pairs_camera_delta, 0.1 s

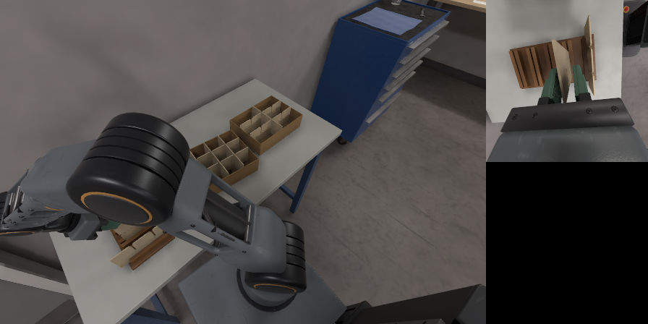R -332 143 570, 37 26 89, 68 57 -46, 22. Base. Camera 698, 0 -61 -79

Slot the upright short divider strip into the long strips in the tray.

position x=+5 y=-4 z=+1 rotation rx=-4.5 ry=-3.9 rz=+3.1 grip=+8 | base forward=+0 left=+0 turn_left=+0.0
